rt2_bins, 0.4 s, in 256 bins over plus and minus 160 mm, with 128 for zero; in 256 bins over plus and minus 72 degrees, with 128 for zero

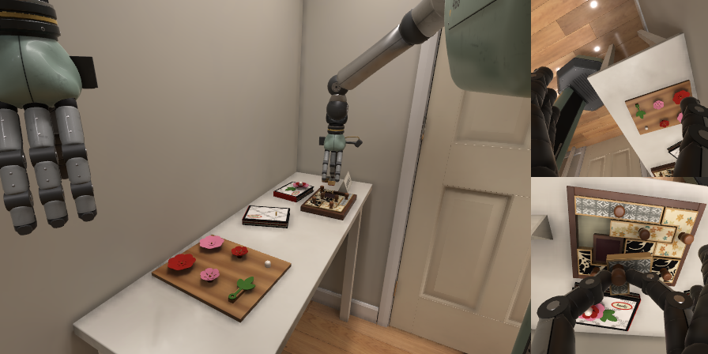R 327 -657 129, -1 1 -100, -2 100 1, 12, tips 0 -16 145, 23 84 142, 0 13 147, -23 84 142. L 539 209 352, 0 -1 -100, 77 -64 0, 126, tips 0 76 145, 23 -74 147, 0 -74 147, -23 -74 147. Base. Camera 230 418 462, 31 -90 -32, -95 -32 0

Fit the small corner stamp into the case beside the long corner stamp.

0 101 92 108 128 127 113 255 128 128 128 128 130 127 128 128 128 128 129 127 128 128 128 128 128 128 0 128 128 128 128 128 128 128 128 128 128 128 128 128 128 128
